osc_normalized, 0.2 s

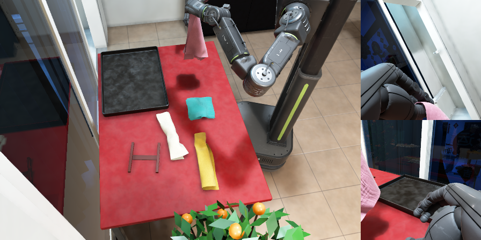R 526 -65 191, -23 61 -76, 83 52 17, 30, tips 13 18 104, 20 61 105, 6 61 105, -8 34 56, -18 33 50. L 496 153 422, 36 -52 -77, -76 32 -57, 0, tips 11 -34 105, 21 -41 105, 3 -40 106, -8 -36 47, -18 -35 43. Base. Camera 293 1263 1161, 13 -58 -81, -97 -23 1

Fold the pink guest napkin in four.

[0.019, 0.044, -0.001, 0.005, 0.016, 0.029, 0.37, 0.000, 0.013, 0.000, 0.000, -0.011, 0.000, 0.000, 0.000, 0.000, 0.000, 0.000, 0.000, 0.000, 0.000, 0.000, -0.013, -0.015, -0.005, 0.002, -0.007, -0.089, 1.00, 0.000, 0.000, 0.000, 0.000, 0.000, 0.000, 0.000, 0.000, 0.000, 0.000, 0.000, 0.000, 0.000, 0.000, 0.000, 0.000, 0.000, 0.000]
